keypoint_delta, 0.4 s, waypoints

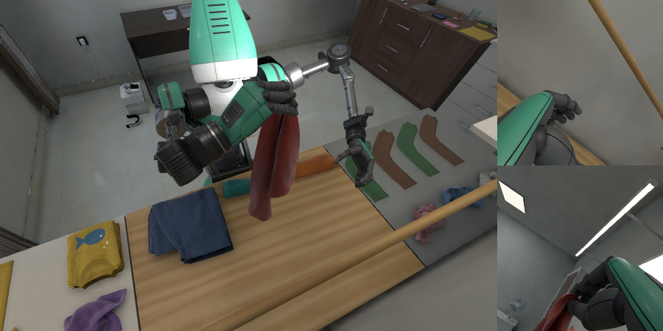R 68 277 365, 81 34 48, 29 -94 17, 0, tips 19 40 124, 23 58 128, 4 54 126, -12 47 121, -28 49 110. L 323 595 433, -74 4 -67, -67 -13 73, 80, tips 15 0 124, 21 -94 125, 4 -94 125, -12 -95 122, -27 -93 108. Base. Camera 1738, 1 80 61, 100 -1 0

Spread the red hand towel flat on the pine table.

R500500500501495501499504499t500532483i496473488m501488494r500500500l500500500 L500500500503501497497499503i500500500m500500500r500500500l499498499 B500500500
